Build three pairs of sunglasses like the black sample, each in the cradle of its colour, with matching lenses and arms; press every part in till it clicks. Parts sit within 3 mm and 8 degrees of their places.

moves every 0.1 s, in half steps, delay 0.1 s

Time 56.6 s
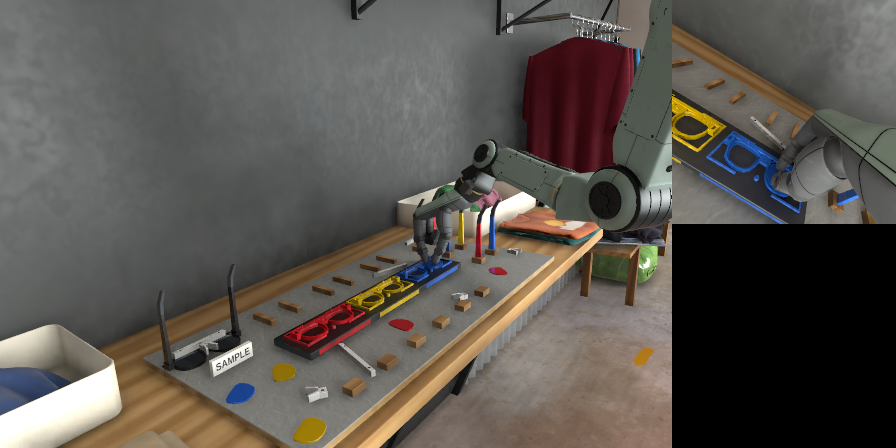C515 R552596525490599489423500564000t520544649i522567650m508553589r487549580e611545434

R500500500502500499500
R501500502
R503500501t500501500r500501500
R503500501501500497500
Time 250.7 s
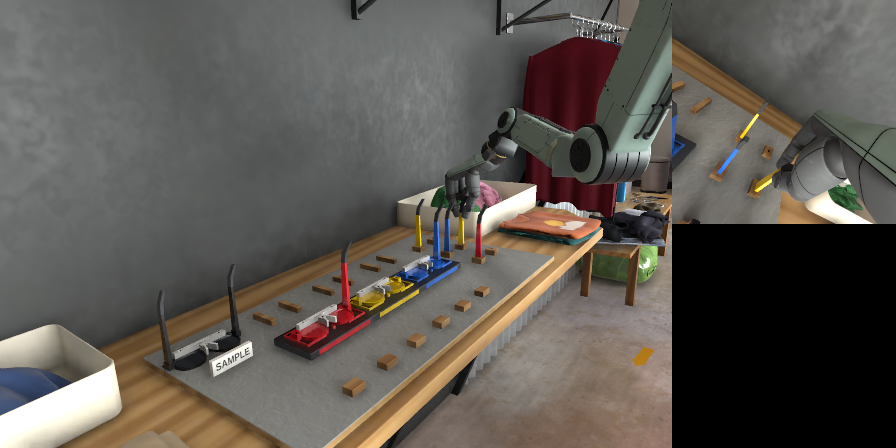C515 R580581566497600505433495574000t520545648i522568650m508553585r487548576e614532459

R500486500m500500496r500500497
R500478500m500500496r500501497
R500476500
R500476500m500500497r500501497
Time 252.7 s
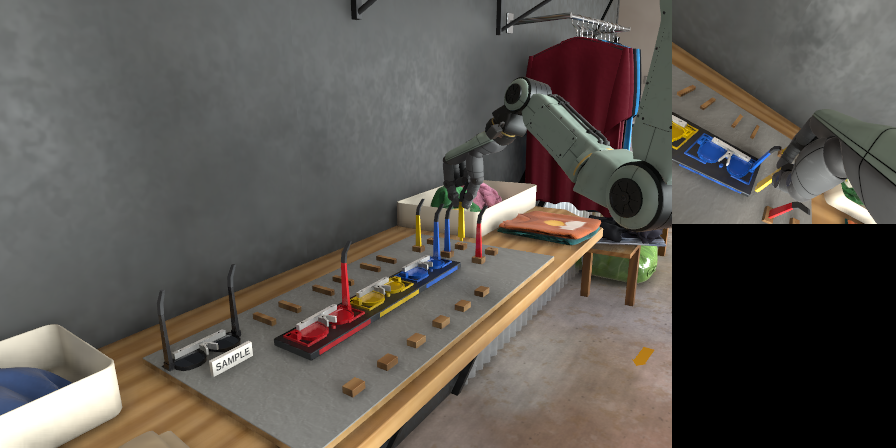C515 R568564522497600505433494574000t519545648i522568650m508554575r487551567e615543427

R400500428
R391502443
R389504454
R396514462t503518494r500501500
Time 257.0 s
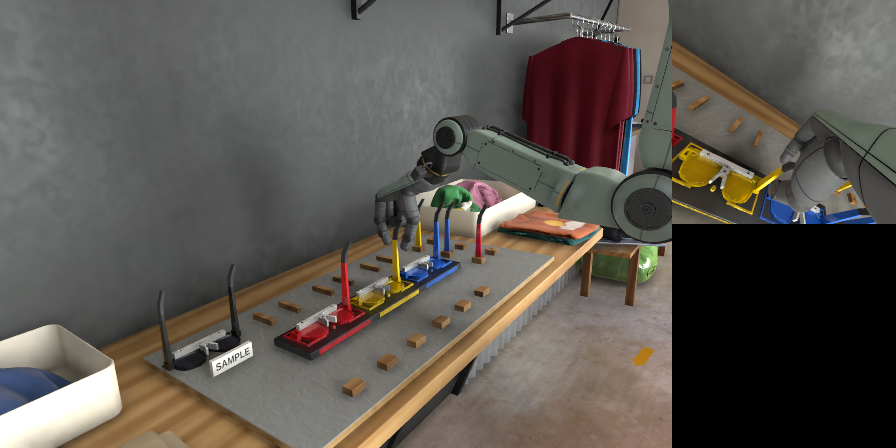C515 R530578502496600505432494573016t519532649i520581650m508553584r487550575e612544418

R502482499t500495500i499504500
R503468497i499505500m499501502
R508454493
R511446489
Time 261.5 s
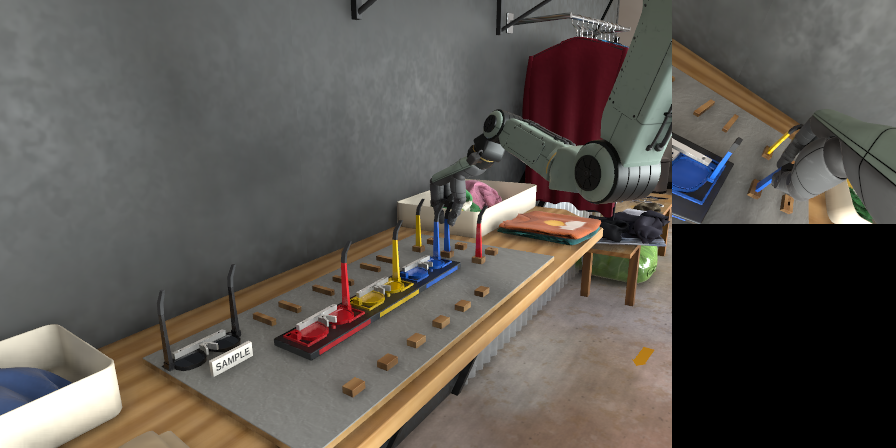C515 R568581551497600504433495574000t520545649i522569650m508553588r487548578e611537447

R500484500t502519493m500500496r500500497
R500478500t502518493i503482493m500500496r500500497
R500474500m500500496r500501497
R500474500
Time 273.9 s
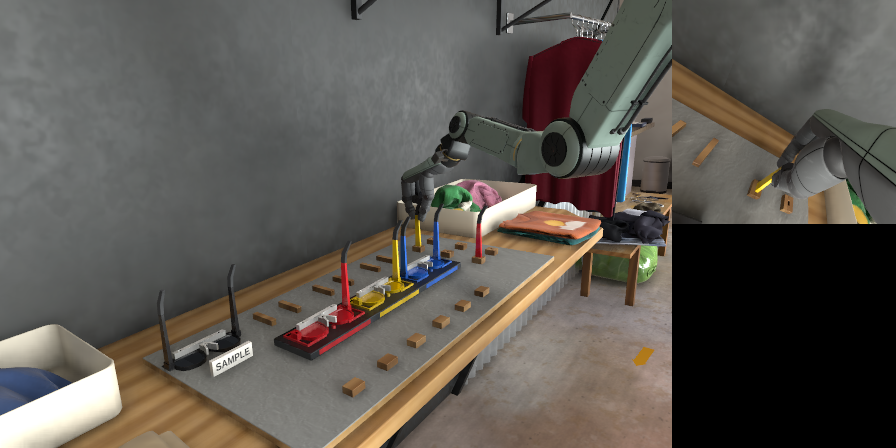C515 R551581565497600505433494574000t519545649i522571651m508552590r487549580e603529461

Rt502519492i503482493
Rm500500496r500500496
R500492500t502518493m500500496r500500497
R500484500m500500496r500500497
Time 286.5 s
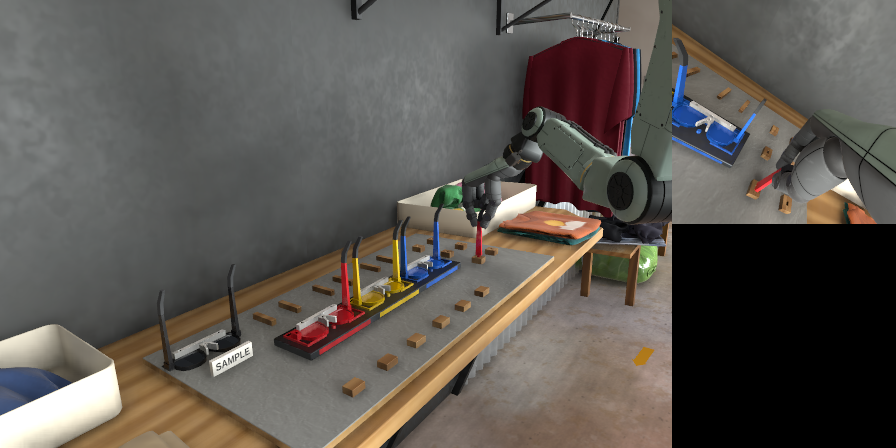C515 R584579537497600505433494574000t519544648i522567650m508552584r487549574e617542432

R500474500
R500476500t503518493m500500496r500501497
R500486500
Rm500501497r500501497
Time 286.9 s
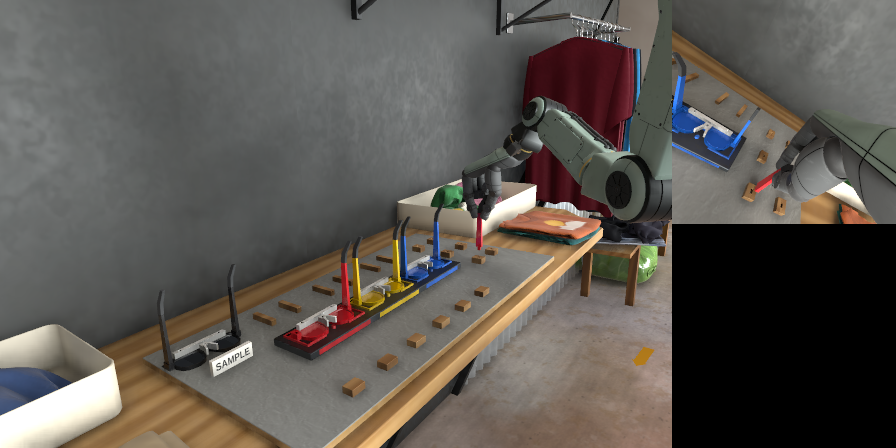C515 R584574537497600505433494574000t519544649i522567650m508552579r487550571e617541433

hold
hold
R497484497
R492470486
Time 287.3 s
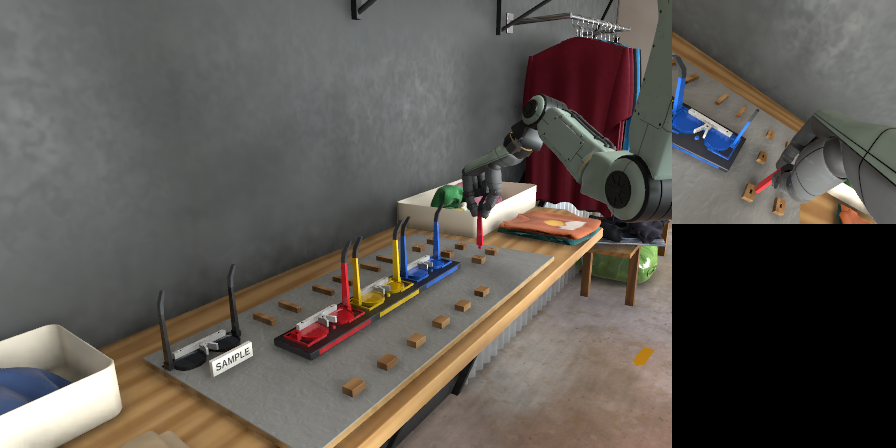C515 R584574537497600505433494574000t519544648i522567650m508553576r487551568e617541433

R477464460
R460468428
R448480404
R442492394498502501500
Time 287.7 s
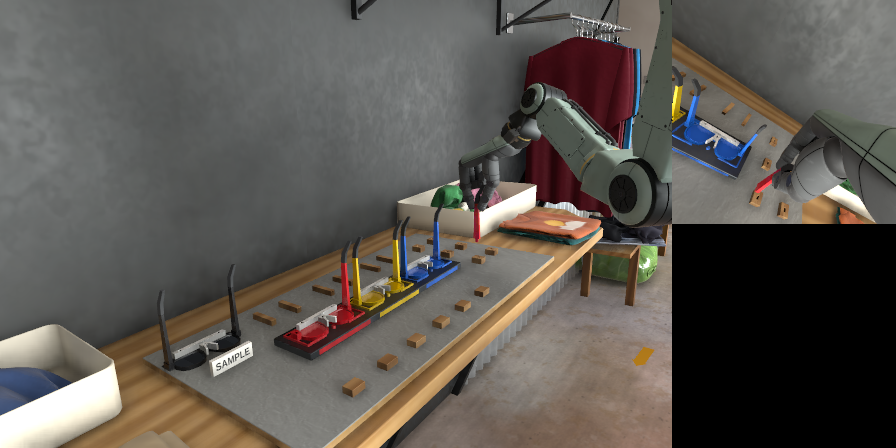C515 R579567529497600505433494574000t519544648i522567650m508553576r487551568e617543428

R441498392
R441500392
R440500395
R442500398
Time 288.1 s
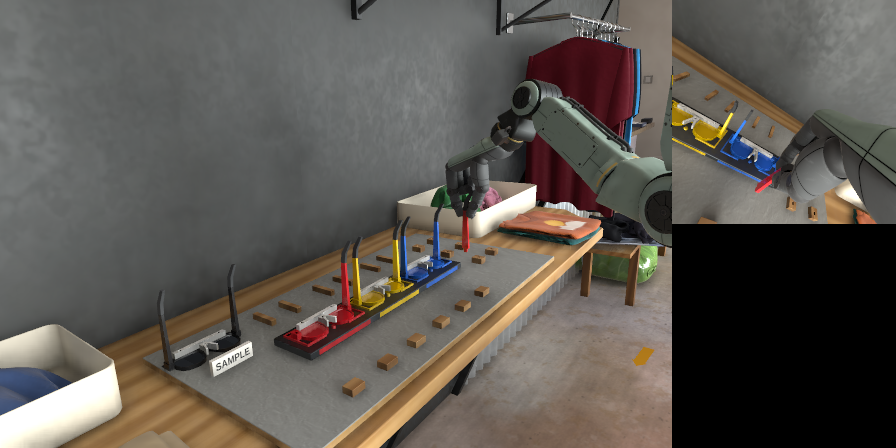C515 R566565505497600505434494575000t519544648i522567650m508553576r487551568e620544409

R441500407
R441500418
R438500428497500503500t504518494m500501499r500501500
R434500434
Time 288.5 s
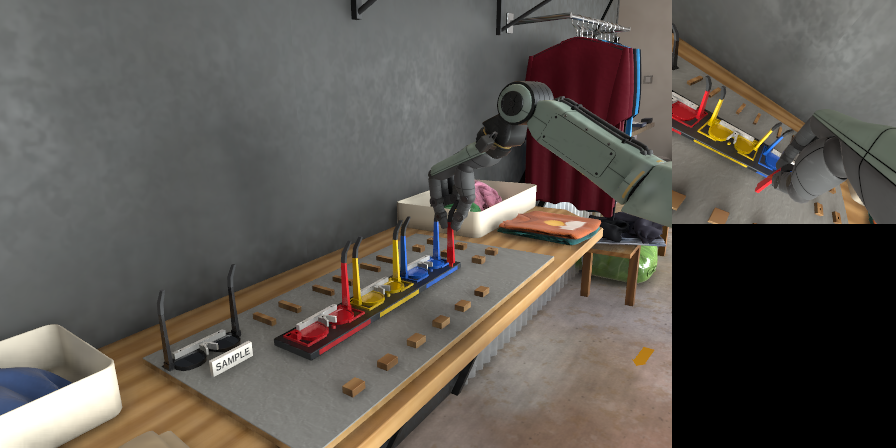C515 R553565484497600505434494575000t519544648i522567650m508553576r487551568e627543400

R429500436
R422498441498500501500
R417498443
R409498446
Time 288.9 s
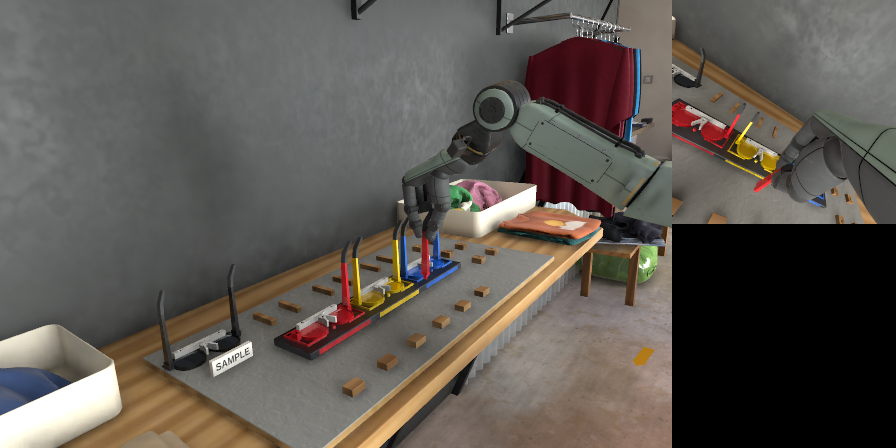C515 R538565470496600504434494575000t520544648i522567650m508554576r487552568e628544403

R399500448
R389500450
R385498451
R384496454499500503500
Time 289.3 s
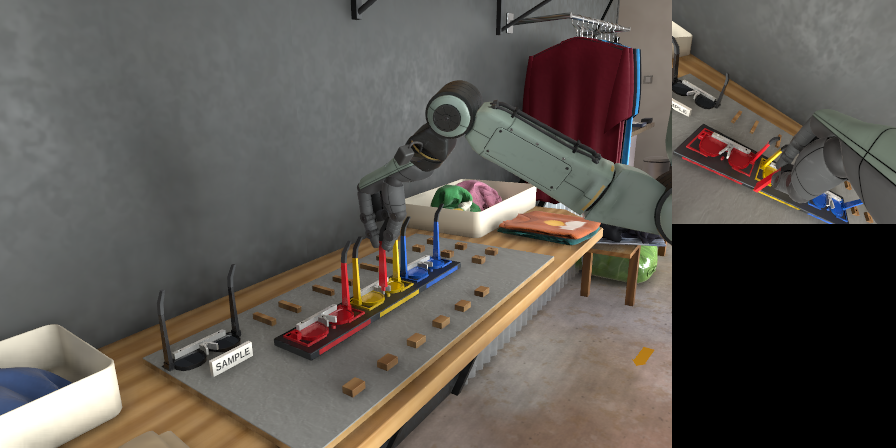C515 R516565458496600504434494575000t520544648i522567650m508554576r487552568e616544411

R386498453
R391504455
R402516460498500501500
R423526469
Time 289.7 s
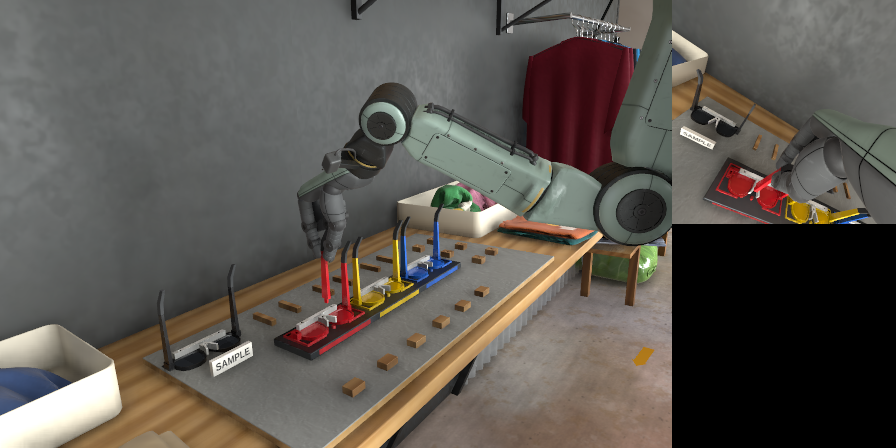C515 R490565448496600504435494575000t520544648i522567650m508554576r487552568e595541413

R456532483499500503500
R483530496
R499516503
hold
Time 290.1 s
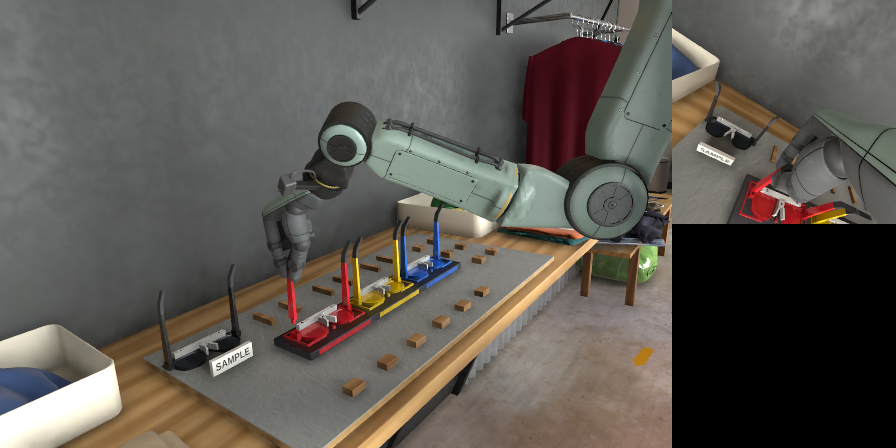C515 R479571443496600503435495576000t520544648i522567650m508554576r487552568e587539413

hold
hold
R501506502502498499500
R503510501503496497500
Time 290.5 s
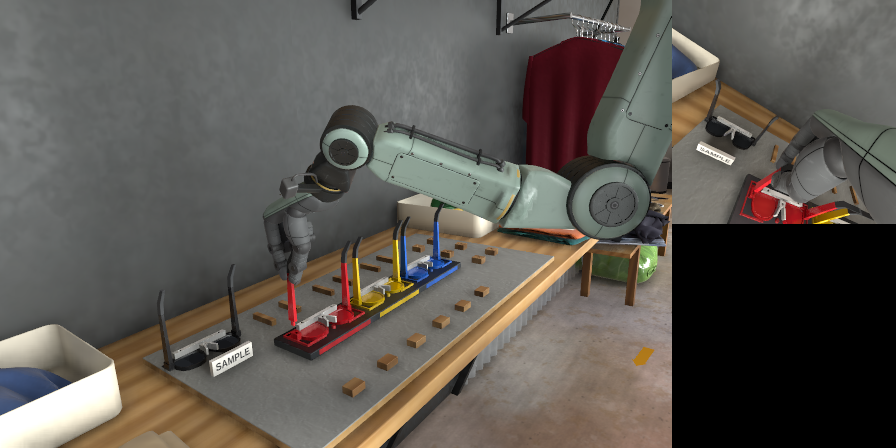C515 R479572443495600503435494576000t520544648i522567650m508554576r487552568e588539413

R503514501
R501514502
R501514502
R501510502500498500500
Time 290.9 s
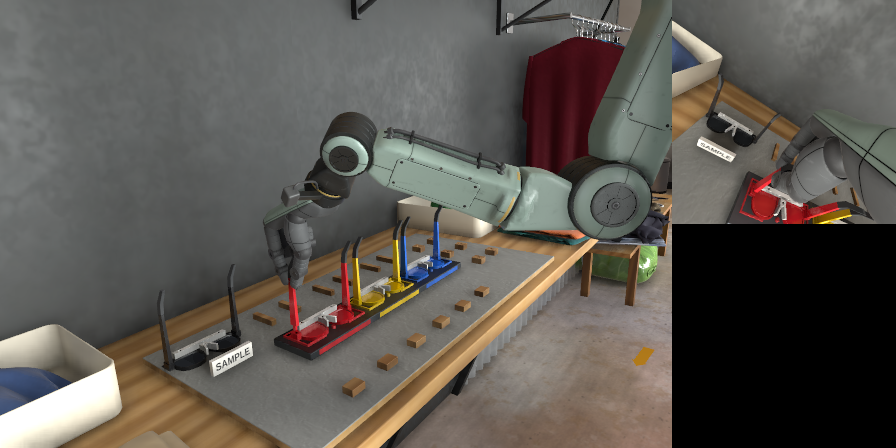C515 R479574444497600505433494574000t520544648i522567650m508554576r487552568e588539413

R500508500
R502506499
hold
R500500500
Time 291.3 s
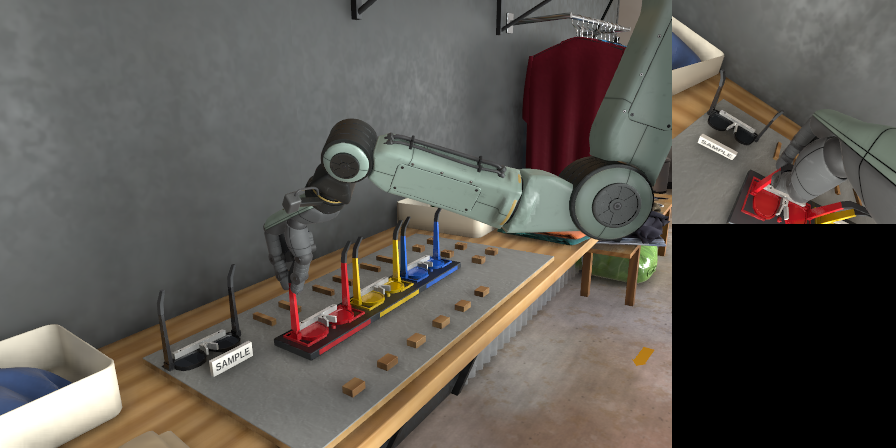C515 R480576444497600504433495574000t520544648i522567650m508554576r487552568e589539413

hold
hold
R500504500t505528489i505472487m500500501
R500508500t506535484i506466482
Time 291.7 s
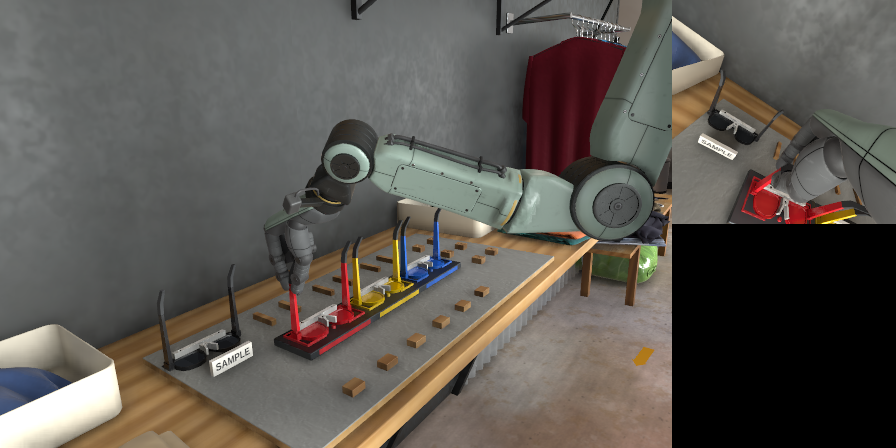C515 R479576444497600505433494574000t520544648i522567650m508554576r487552568e589539413

R502512499i507465482
R502512499t506535484
R502514499m500500499
R502518499
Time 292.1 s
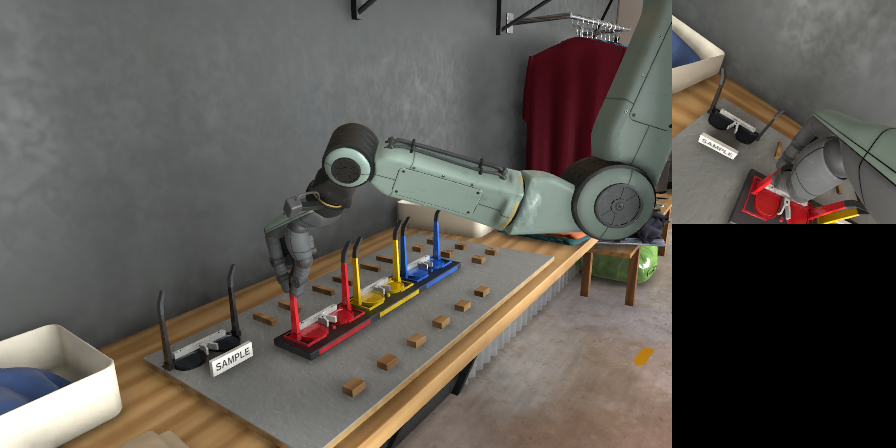C515 R479578444496600505433494574000t520545648i522567650m508554576r487552568e589540413

hold
R503516501
hold
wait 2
R501510502
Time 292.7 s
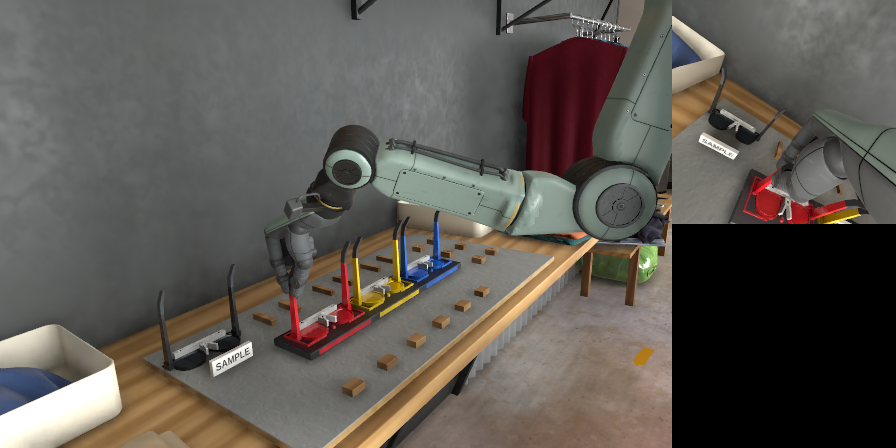C515 R479578443496600505433494574000t520545648i522567650m508554576r487552568e589540413

R499504503t504527489i505473487
Rt501509497i501490497
R500504500t500499500i499500500
Ri499501500
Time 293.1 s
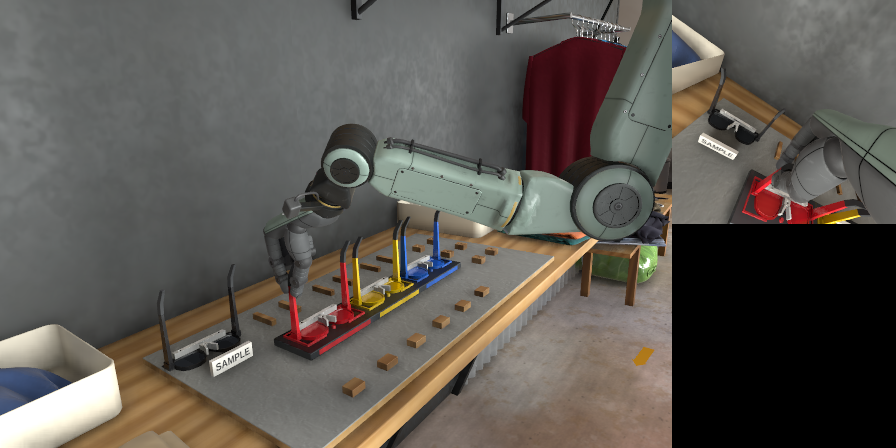C515 R479578444496600505433494574000t520544648i522568650m508554575r487552568e589540413

hold
Rt501500500i500501500
Rt501498500i500502500
Rt500493500i499507499m500498503r500499503
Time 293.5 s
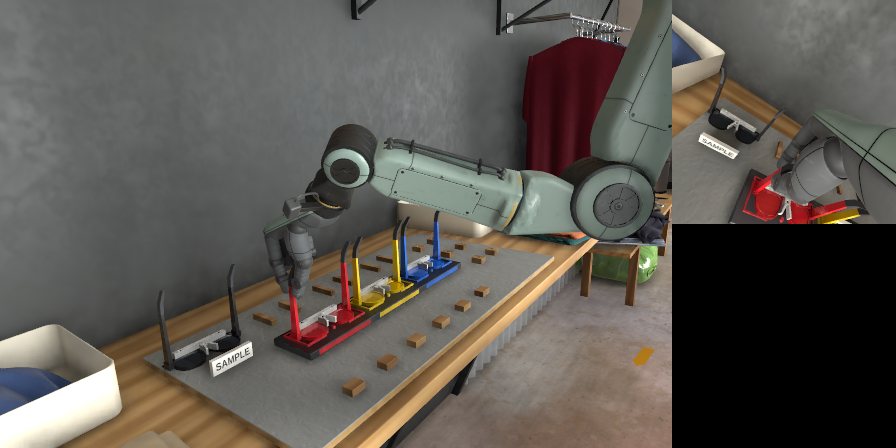C515 R479578444497600505433494574000t520542648i521569650m508554575r487552568e589539413

Rt500489500i499511499m500499505r500497507
Rt500492500i499509500m500499509r500497508
Rm500500508r500499507
Rt499500500i500501500r500500505
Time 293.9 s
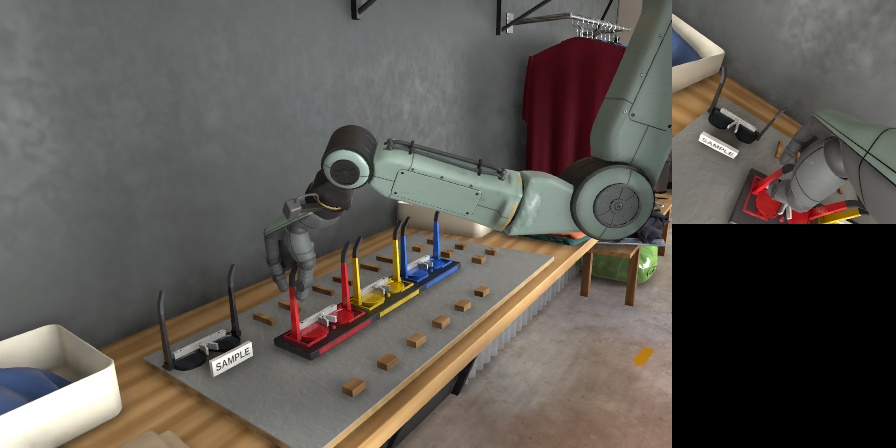C515 R479578444497600504433494574015t520532649i521580650m508552583r487548575e589540413

R500498500t499499500i499501500m500500503
R502484499t499495500i499504500m500500503r500500502
R503468497t500495500i499505500
R506456493t500496500m500500502
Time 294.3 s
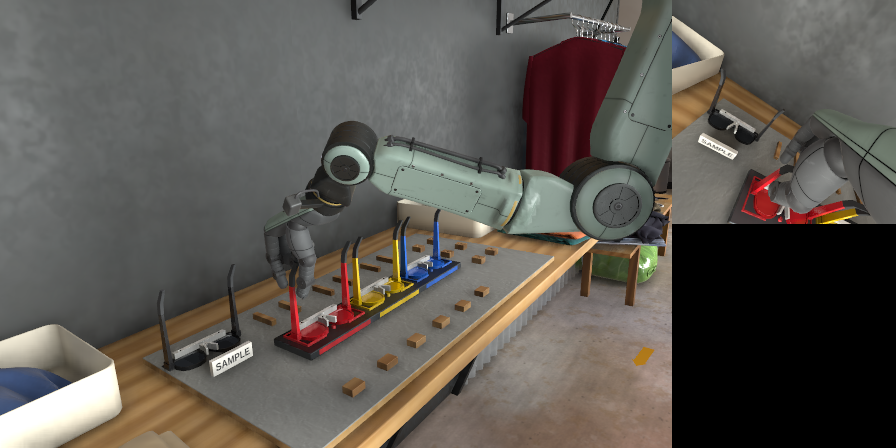C515 R479576444497600505433494574019t519529648i520583650m508552588r487549579e589539413

R511448491
R513446490
R514448488
R522458480
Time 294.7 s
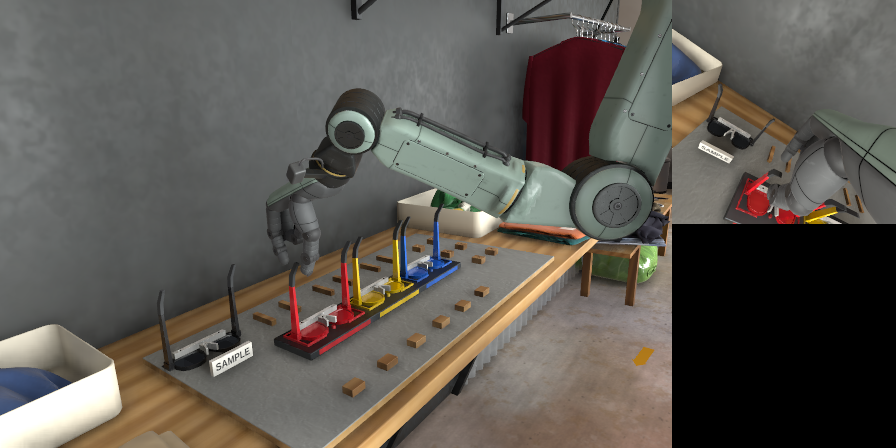C515 R482565441496600505433494574023t519527648i520585650m508552589r487549580e588539413

R536470471t500498500i500502500
R560482450t500495500i500505500
R578490432t501492500i500508500
R585496427t501490500i500510500
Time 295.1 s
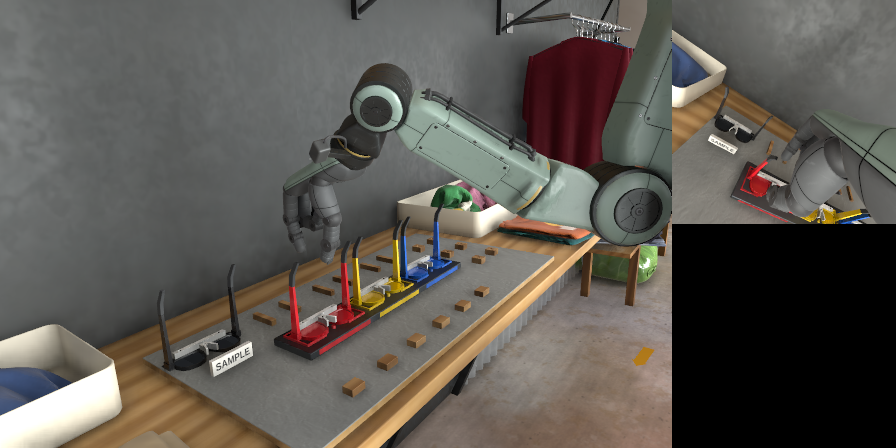C515 R492559433496600505433494574028t519524648i520589650m508552589r487549580e593541410

R579498434497500499500t500489500i500510500
R558498451
R535500469
R516502485
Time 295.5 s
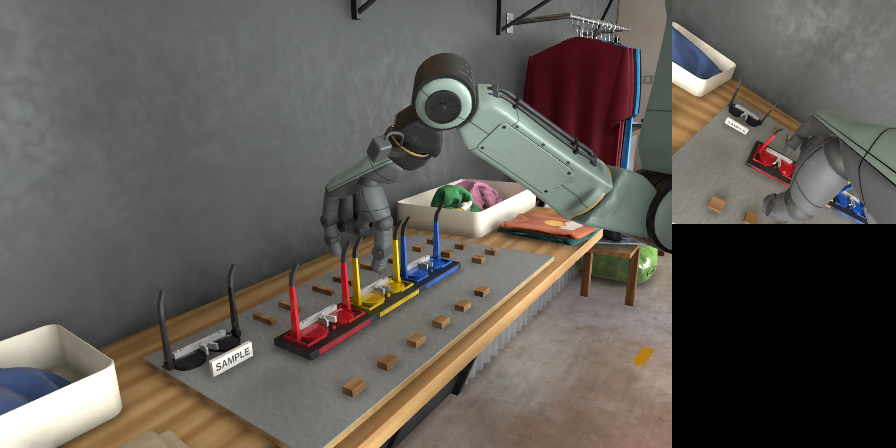C515 R507558420496600504433494574045t519512648i520600650m508552589r487549580e607543408

hold
hold
R500500500
hold
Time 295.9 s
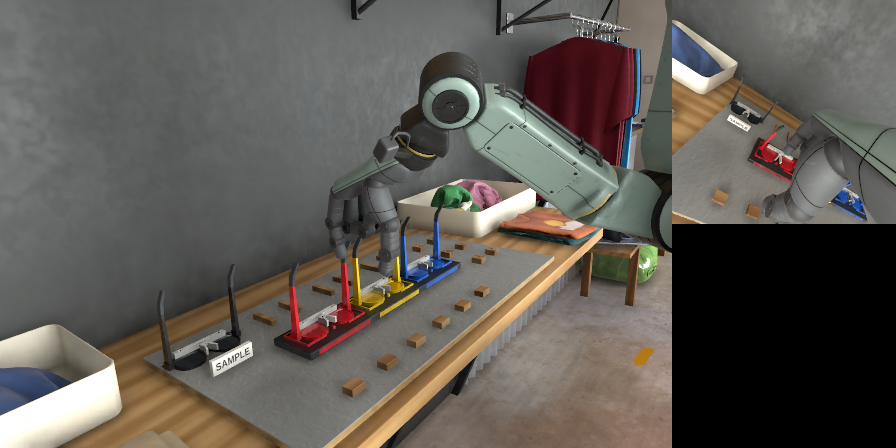C515 R508558419496600504433495574046t519512648i520600650m508552589r487549580e609544408

hold
hold
hold
hold
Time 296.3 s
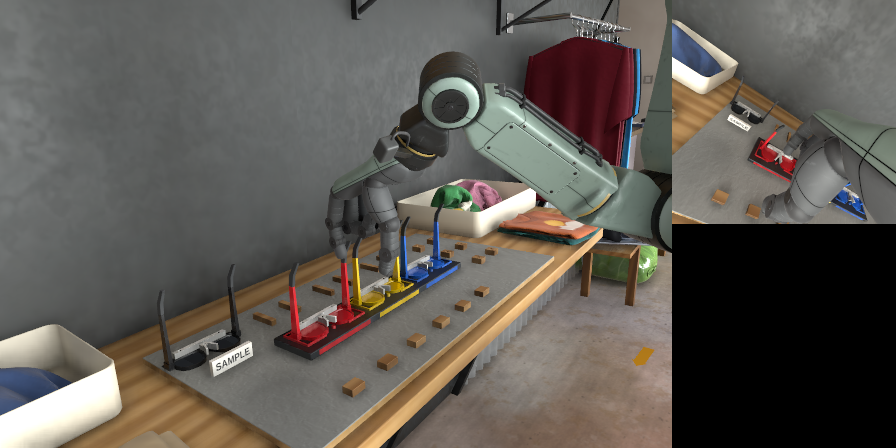C515 R508558419497600504433495574046t519512648i520600650m508552589r487549580e608544408

hold
hold
hold
hold
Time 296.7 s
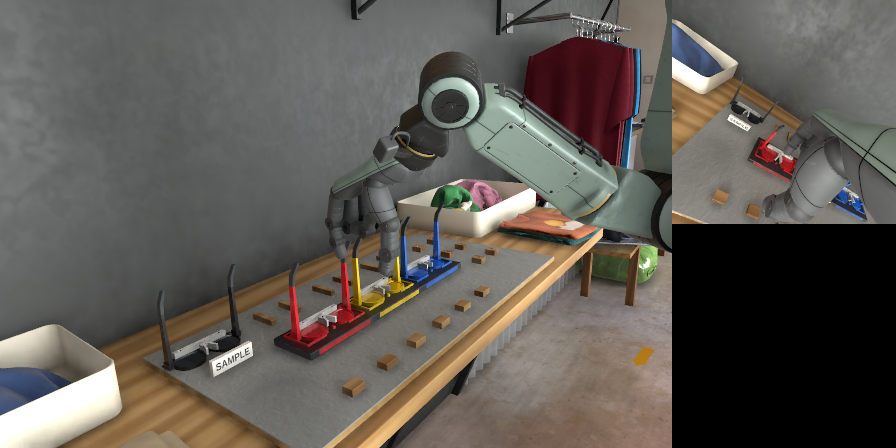C515 R508558419497600504433495574046t519512648i520600650m508552589r487549580e608544408

done
